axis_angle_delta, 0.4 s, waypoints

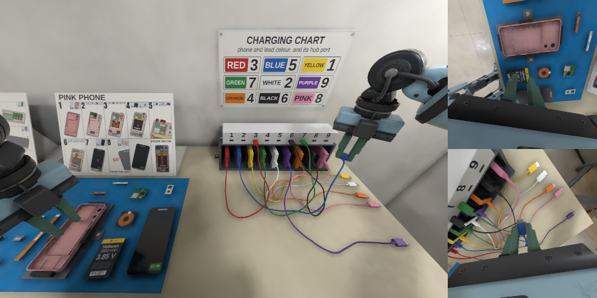R 535 -334 165, -2 -1 -100, -55 -83 2, 16. L 364 320 127, 0 0 -100, 94 -34 0, 21. Base. Head 0 37. Camera 217 0 427, 80 0 -61, 0 -100 0

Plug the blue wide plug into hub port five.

right position: 6.5 8.3 -0.5; rotation: 0.02 0.00 1.00 28.3; gripper: 0.0
left position: 0.0 0.0 0.0
base: 0.0 0.0 0.0
